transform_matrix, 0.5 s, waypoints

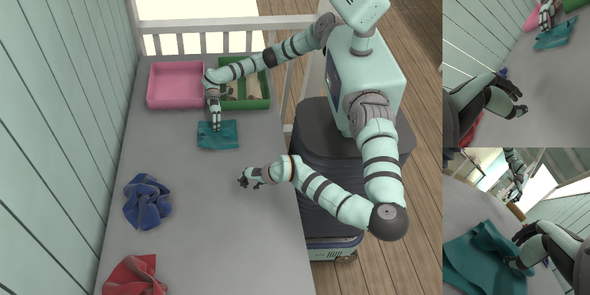R 498 -62 38, 0 48 -87, 0 87 48, 33, tips 12 16 104, 18 63 105, 3 62 105. L 389 271 103, 8 -4 -100, -90 42 -9, 18, tips 13 -24 104, 18 -54 105, 4 -55 105. Base. Camera 483 920 1067, 0 -65 -76, -100 2 -2
right matrix: -1.000 -0.005 -0.004 0.498 -0.006 0.875 0.485 -0.062 0.002 0.485 -0.875 0.038; gripper: 0.033; thumb: 0.012 0.016 0.104; index: 0.018 0.063 0.105; middle: 0.003 0.062 0.105
left matrix: -0.422 -0.903 0.081 0.389 -0.907 0.421 -0.037 0.271 -0.001 -0.089 -0.996 0.103; gripper: 0.018; thumb: 0.013 -0.024 0.104; index: 0.018 -0.054 0.105; middle: 0.004 -0.055 0.105
base: 0.000 0.000 0.000

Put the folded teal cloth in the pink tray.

right matrix: -1.000 -0.004 -0.005 0.497 -0.006 0.879 0.476 -0.066 0.003 0.476 -0.879 0.041; gripper: 0.034; middle: 0.004 0.063 0.105
